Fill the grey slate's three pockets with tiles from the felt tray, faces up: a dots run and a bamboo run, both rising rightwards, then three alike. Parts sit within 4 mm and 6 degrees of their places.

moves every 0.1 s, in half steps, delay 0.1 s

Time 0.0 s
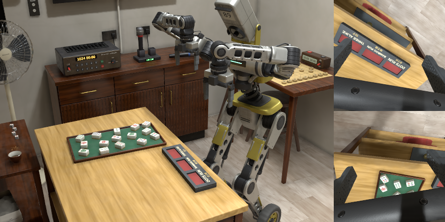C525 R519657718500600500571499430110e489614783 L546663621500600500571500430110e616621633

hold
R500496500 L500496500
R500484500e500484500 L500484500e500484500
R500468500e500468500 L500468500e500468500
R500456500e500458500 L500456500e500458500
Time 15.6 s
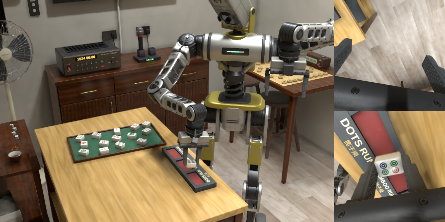C525 R518711580491600499403491478038e487660646 L597635569500600500598500478110e650593616

R530508439497474503500
R521512458496480501500
R510510479497488500500
hold
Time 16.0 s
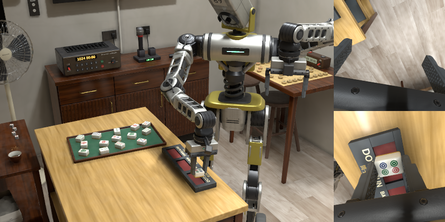C525 R524713568490599496408489462038e501654637 L597635569500600500598500478110e650593616

hold
hold
hold
R501518499
R503532497
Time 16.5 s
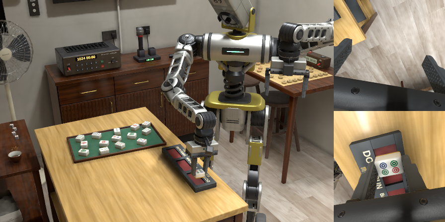C525 R524713568490599495408489461038e502654637 L597635570500600500598500478110e650593616

R504530499499500499500
R503518500
R501510501
R506506503
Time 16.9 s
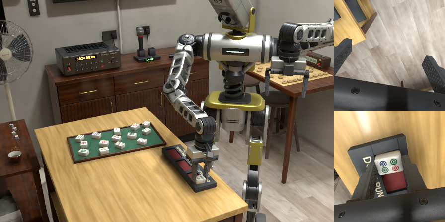C525 R525718568491599495408489461038e504656637 L597635569500600500598500478110e650593616

R504506499501500499500
R501508499503500494510
R501508499
R501508499
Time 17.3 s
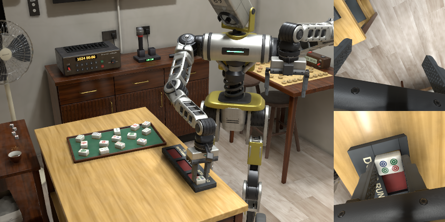C525 R525719568492600496408491461038e505656637 L597635570500600500598500478110e650593616

hold
R500496500
R500482500
R499468501500502500500
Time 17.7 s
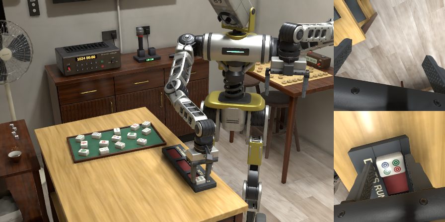C525 R525720568493600496408492461048e505656637 L597635570500600500598500478110e651593616

R488470514500508500500
R475482532501516499500
R460492554501520499500
R450496569501522499500
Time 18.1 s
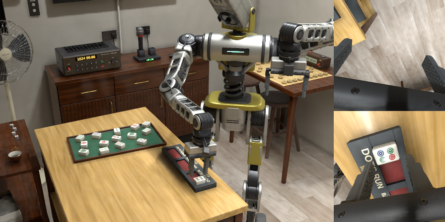C525 R523714571493600497406492467048e498656639 L597635569500600500598500478110e651593616

R441498580502522496500e418532564
R437500585502524496500
R435500586501524499500
R437502587501522499500
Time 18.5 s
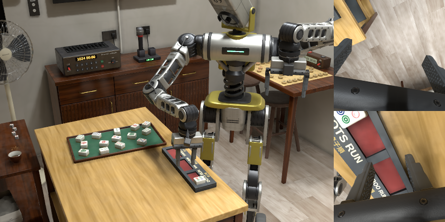C525 R510714588495600498401494484048e480663653 L597635570500600500598500478110e651593616

R435502589503522497500
R434502587503524497500
R435502586503524497500
R437502587500522497500
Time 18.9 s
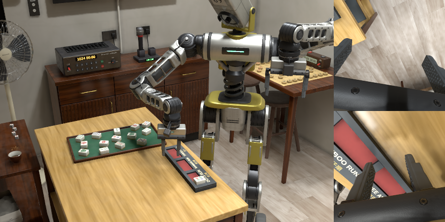C525 R496714607496600499400496501048e465663671 L597635570500600500598500478110e651593616

R435500586500522497500
R435500586501524499500
R437500585501524499500
R437500585500522497500
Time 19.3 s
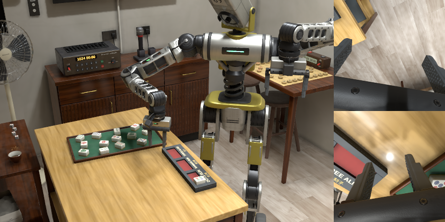C525 R482714627497600500402497519048e453657692 L597635570500600500598500478110e651593616

R441502580500522497500
R447504575500522497500
R459506555500520497500
R474508536500516497500
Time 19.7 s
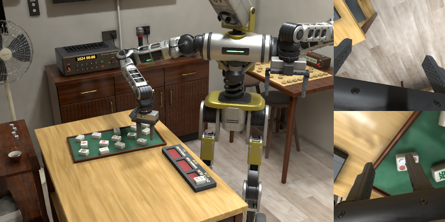C525 R469714644499600500407499536048e447640710 L597635570500600500598500478110e651593616

R487506518
hold
hold
hold
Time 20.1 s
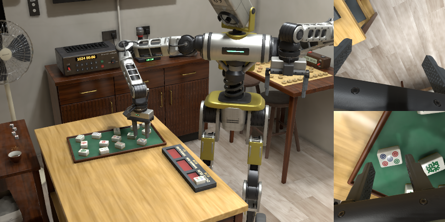C525 R465715649500600500409500542048e447634714 L597635570500600500598500478110e651593616

R500518500
R499534501500502500500
R499534501
R500526500
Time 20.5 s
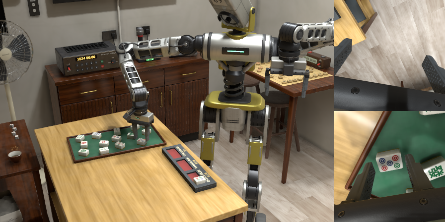C525 R465720649500600500410500543048e447636713 L597635569500600500598500478110e651593616

R500514500
hold
R500500500
R500500500500500500481
hold
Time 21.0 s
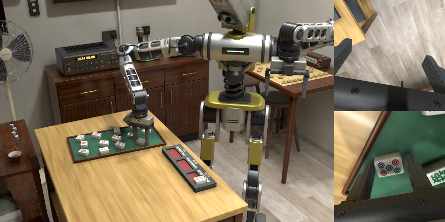C525 R465722649500600500410500543048e447638713 L597635570500600500598500478110e651593616

hold
hold
R500496500
R500476500
R503458497500498500500
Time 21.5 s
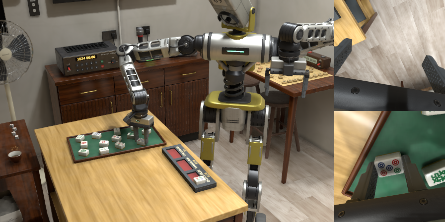C525 R465722650500600500410500543038e447638713 L597635570500600500598500478110e651593616

R510456485500492500500
R522466471501484499500
R537476451500480497500
R548484438499478496500
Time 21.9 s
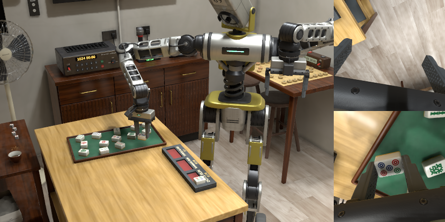C525 R468714646501600500407501537038e447637712 L597635570500600500598500478110e651593616

R554492426499476499500
R559498422499478499500
R560500421500478497500
R560500421500478497500
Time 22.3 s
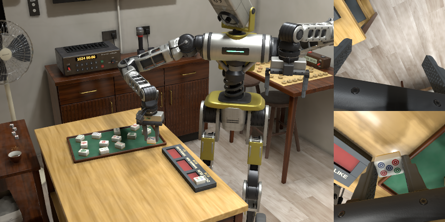C525 R479711631503600500402503521038e451653698 L597635570500600500598500478110e651593616

R560500421497478497500
R560500421497476497500
R560500421499476499500
R560500421500478497500
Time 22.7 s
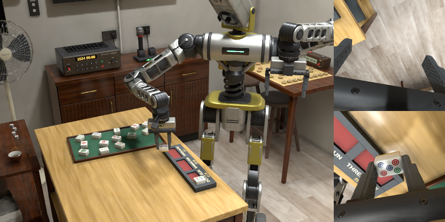C525 R492712613505600500400505503038e460662679 L597635570500600500598500478110e651593616

R560500421499478496500
R560500424499478496500
R560498424499478499500
R560498421499478499500
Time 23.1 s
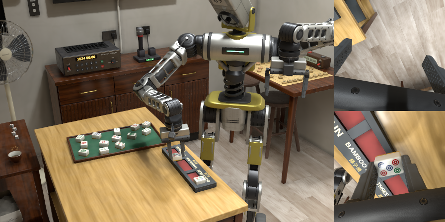C525 R506712596508600502401508486038e472664660 L597635570500600500598500478110e651593616

R556500425499478496500
R550504433499478496500
R538508450499480499500
R526510467499484499500
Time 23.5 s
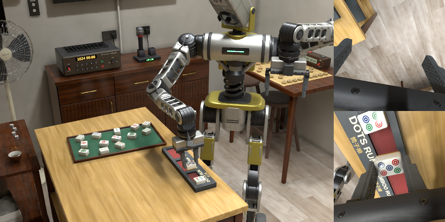C525 R518712580510599503406510469038e488659645 L597635569500600500598500478110e651593616

R512508483
R503504494499498499500
hold
hold
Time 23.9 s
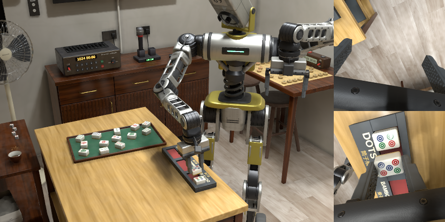C525 R522713575510599503408510462038e494657642 L597635569500600500598500478110e651593616

R501514499
R502528496
R500528497500498500500
R499518499
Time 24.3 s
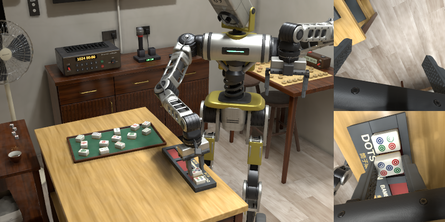C525 R522717575510599504408511462038e495658641 L597635570500600500598500478110e651593616

R499510499500500500500
R497506497
R497506497498500504500
R501506499497500506510
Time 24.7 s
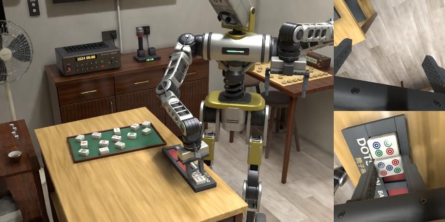C525 R521720574510599504408511461038e496659641 L597635570500600500598500478110e651593616

R500504500498500504500
R500502500
hold
R500498500
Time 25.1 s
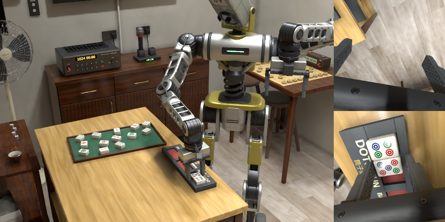C525 R522720574507600503408508461048e497659641 L597635569500600500598500478110e651593616

R500482500
R497468503
R491470517499496501500
R485482534499490501500
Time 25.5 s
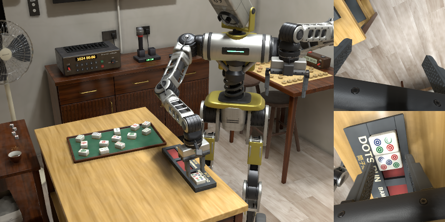C525 R521716575507600502408508461048e495658641 L597635569500600500598500478110e651593616

R474490557501486501500
R465494574501486501500
R462498585500486500500
R459500591500486500500e430518572
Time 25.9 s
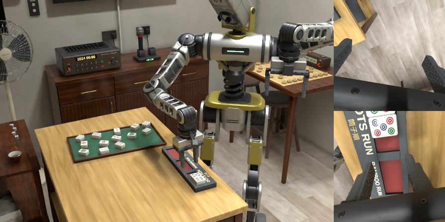C525 R515714588505600502413506451048e483661650 L597635569500600500598500478110e651593616

R456502594501486501500
R458502595501486501500
R458500595501486501500
R456500594500486500500
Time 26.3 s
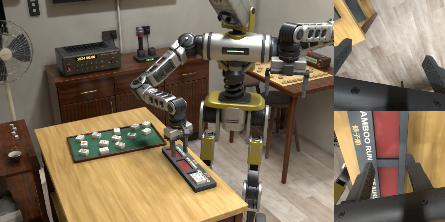C525 R506714609504600502418505442048e467663666 L597635569500600500598500478110e651593616

R458502592500486500500
R459502594501486501500
R459500594501486501500
R458500592500486500500
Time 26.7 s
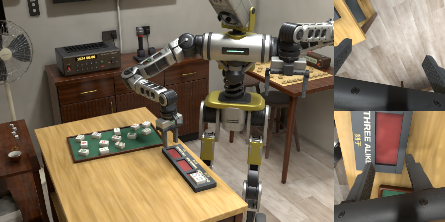C525 R497714630503600502425504434048e455658685 L597635569500600500598500478110e651593616

R458500592500486500500
R458500592500486500500
R458502592500486500500
R458502592500486503500
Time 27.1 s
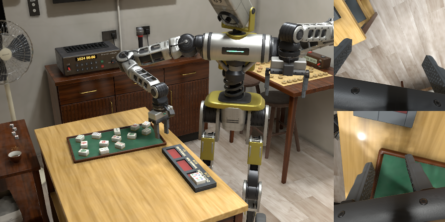C525 R487714650502600502433503426048e448644705 L597635570500600500598500478110e651593616

R458500592500486503500
R459500594500486500500
R458500592500486500500
R458500592500486500500
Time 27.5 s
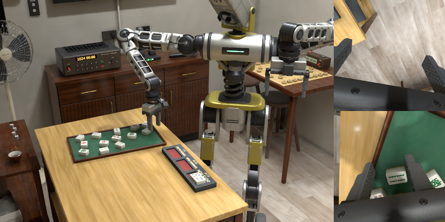C525 R478714671501600501441501419048e447621720 L597635570500600500598500478110e651593616

R461500587500486500500
R464502578499488501500
R472506560499488501500e521458516
R481508541500490500500
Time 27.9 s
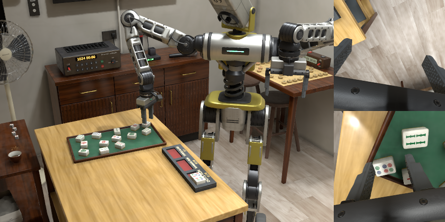C525 R470714689500600500450500413048e454601726 L597635570500600500598500478110e651593616

R491506520
R497502506500498500500
hold
hold
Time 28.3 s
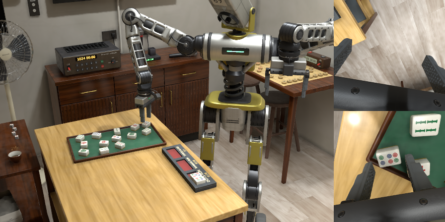C525 R468715693500600500453500412048e455598727 L597635569500600500598500478110e651593616

R500518500
R501534501
R500532500
R500524500
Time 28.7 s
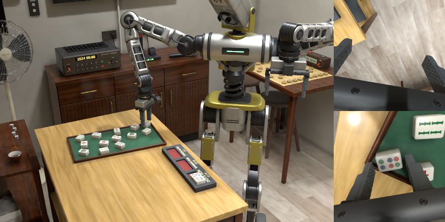C525 R468720693500600500453500412048e453602727 L597635570500600500598500478110e651593616

R500514500
hold
hold
R501498499500500500481
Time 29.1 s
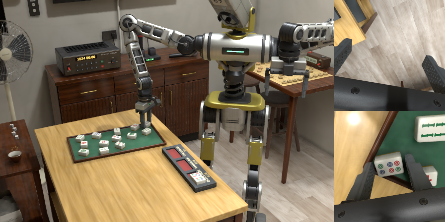C525 R468722693500600500453500412048e452605726 L597635570500600500598500478110e651593616

hold
R500500500
hold
R500496500
R500478500
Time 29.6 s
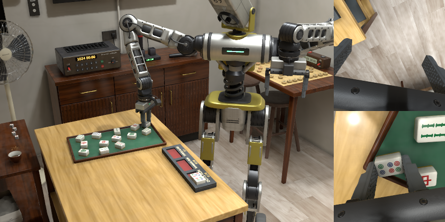C525 R468722693500600500453500412038e452605726 L597635570500600500598500478110e651593616

R500460497500502500500
R506458483500506500500
R516466465501510499500
R527478444504514499500
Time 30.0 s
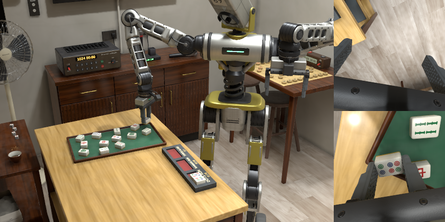C525 R469715691500600500451500413038e455599727 L597635570500600500598500478110e651593616

R535486426503516500500
R539492413501516499500
R542498405501514499500
R544500404501514499500
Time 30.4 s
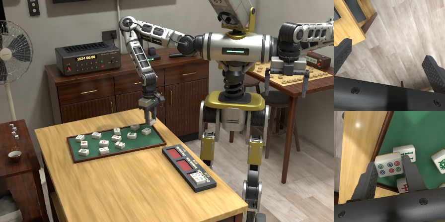C525 R476712676501600502442502419038e450610724 L597635570500600500598500478110e651593616

R542500405501516499500
R542500405501516499500
R542500405501514499500
R544500404500514500500
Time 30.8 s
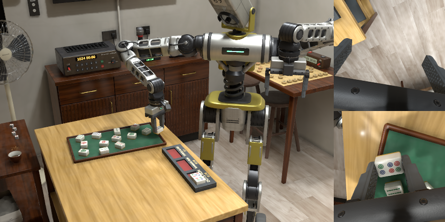C525 R486712655503600503433505426038e447637711 L597635570500600500598500478110e651593616

R545500405500516500500
R545500405501516499500e535562406
R545502405500514497500
R544500404499514499500
